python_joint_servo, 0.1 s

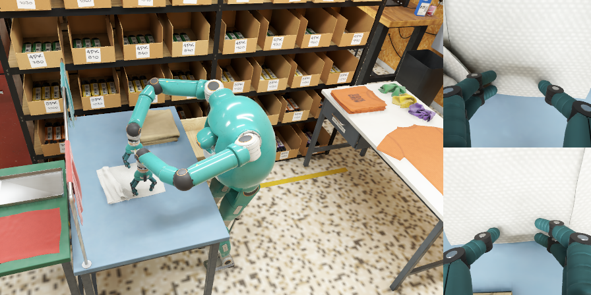R joints 86 51 -86 93 84 -71 59, 493 -159 823, 3 0 -100, 100 3 3, 48, tips 0 -33 146, 12 32 147, -12 32 147. L joints 86 34 -81 86 79 -78 73, 483 44 821, 4 1 -100, -100 -3 -4, 58, tips 0 39 145, 12 -36 147, -12 -36 147. Torso joints 472. Base. Camera 682 1374 2279, -31 -69 -65, -94 33 10
right.servo_j([1.500, 0.885, -1.502, 1.618, 1.470, -1.238, 1.038])
right.gripper.move(0.048)
right.move_thumb(0.000, -0.033, 0.146)
right.move_index(0.012, 0.032, 0.147)
right.move_middle(-0.012, 0.032, 0.147)
left.servo_j([1.503, 0.591, -1.416, 1.499, 1.380, -1.354, 1.271])
left.gripper.move(0.058)
left.move_thumb(0.000, 0.039, 0.145)
left.move_index(0.012, -0.036, 0.147)
left.move_middle(-0.012, -0.036, 0.147)
torso.move(0.472)
base.move(0.000, 0.000, 0.000)

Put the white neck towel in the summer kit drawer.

right.servo_j([1.504, 0.871, -1.496, 1.578, 1.481, -1.244, 1.010])
right.gripper.move(0.041)
right.move_thumb(0.000, -0.029, 0.145)
right.move_index(0.012, 0.029, 0.146)
right.move_middle(-0.012, 0.029, 0.146)
left.servo_j([1.507, 0.576, -1.410, 1.442, 1.390, -1.355, 1.228])
left.gripper.move(0.056)
left.move_thumb(0.000, 0.037, 0.145)
left.move_index(0.012, -0.037, 0.147)
left.move_middle(-0.012, -0.037, 0.146)
